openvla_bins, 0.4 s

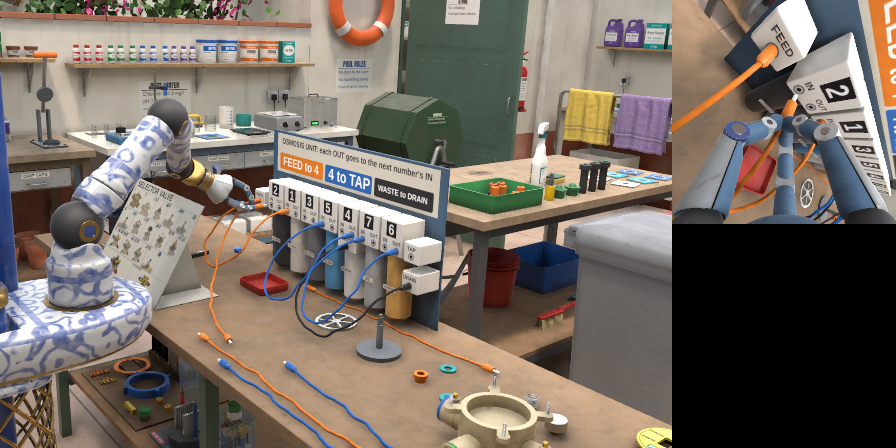R -259 -57 2192, 73 43 53, 66 -22 -72, 0, tips 0 -9 147, 4 2 144, -8 8 147. Base. Camera 741, 4 -96 -26

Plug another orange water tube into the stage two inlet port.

137 126 134 126 131 133 0 128 128 128 128 128 128 128 128 128 128 128 128
